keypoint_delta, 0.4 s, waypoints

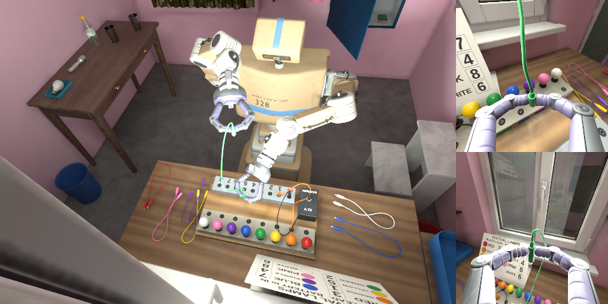R -40 528 463, 5 20 -98, -100 -1 -5, 5, tips 0 -12 130, 0 10 130. L -38 881 447, -56 49 -67, -77 0 64, 5, tips 0 12 128, 0 -10 130. Base. Camera 1048, -8 80 60, 99 10 0

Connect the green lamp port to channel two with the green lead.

R491541462508544514518543512t500509495i500487492 L540541461541504469539504483t500484490i500527480 B500500500
